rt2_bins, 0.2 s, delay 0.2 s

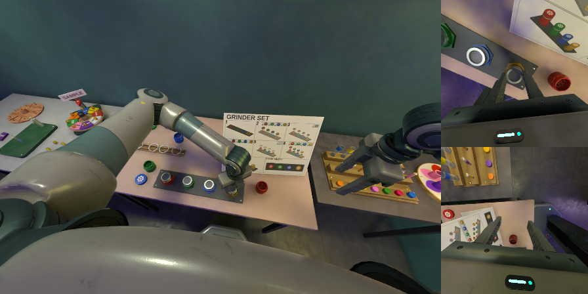R 383 -352 1052, 0 0 -100, -98 21 0, 74. L 365 -1 851, 0 0 -100, 59 -81 0, 45. Base. Head 10 55. Camera 126 10 1517, 56 10 -82, 17 -98 0

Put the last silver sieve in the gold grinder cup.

0 128 128 128 128 128 128 107 128 128 128 128 128 128 174 128 128 128 128 128
